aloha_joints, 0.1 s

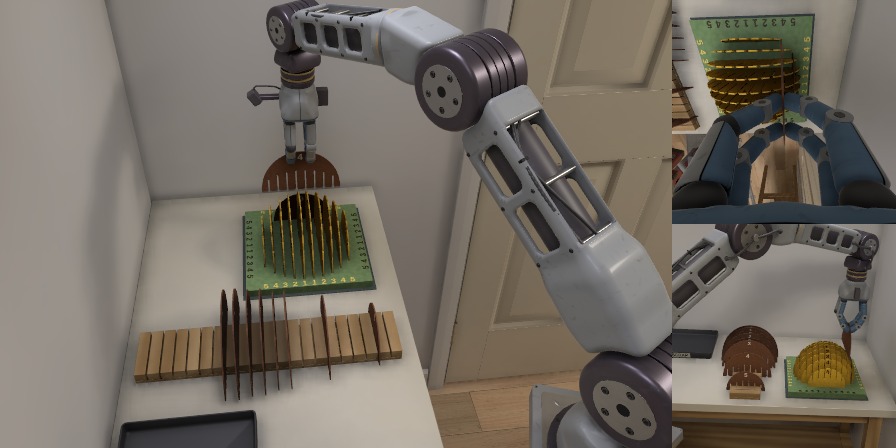R joints 38 47 57 1 77 31, 861 -438 185, 0 2 -100, 34 -94 -2, 0, tips 18 -7 146, 18 6 146, -18 6 146, -18 -7 146. Torso joints 352. Base. Camera 566 536 854, 17 -75 -64, -97 -23 0
[0.670, 0.821, 0.990, 0.016, 1.340, 0.549, 0.00, 0.018, -0.007, 0.146, 0.018, 0.006, 0.146, -0.018, 0.006, 0.146, -0.018, -0.007, 0.146, 0.352, 0.000, 0.000, 0.000]

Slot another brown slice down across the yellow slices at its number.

[0.672, 0.819, 1.005, 0.018, 1.323, 0.546, 0.00, 0.018, 0.004, 0.141, 0.018, -0.007, 0.140, -0.018, -0.008, 0.139, -0.018, 0.009, 0.138, 0.352, 0.000, 0.000, 0.000]
